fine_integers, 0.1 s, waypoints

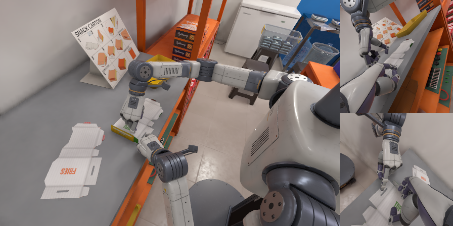R 539 50 44, 3 -12 -99, -24 96 -12, 30, tips 16 16 107, 16 79 108, 6 44 75, -10 40 66, -21 39 60. L 446 101 -9, 22 -14 -97, -82 51 -26, 0, tips 33 -78 95, 29 -111 121, 6 -41 64, -10 -37 59, -22 -37 54. Base. Camera 282 397 579, 24 -65 -72, -88 -45 11
53900,4992,4417,-3860,30929,-1859,2992,1593,1628,10704,1574,7868,10821,617,4372,7455,-961,4029,6588,-2090,3915,5959,44562,10122,-898,-14608,26141,-3465,0,3289,-7788,9477,2880,-11057,12133,570,-4062,6425,-959,-3742,5897,-2215,-3730,5449,0,0,0

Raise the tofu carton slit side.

54680,-459,4012,-2979,31196,-912,2937,1549,1659,10668,1571,7806,10781,618,4373,7465,-967,4048,6607,-2148,3938,5979,44548,10387,-1658,-14853,26213,-2939,0,3334,-7824,9505,2597,-9273,12601,572,-4064,6416,-960,-3746,5889,-2205,-3746,5468,12,1,-3
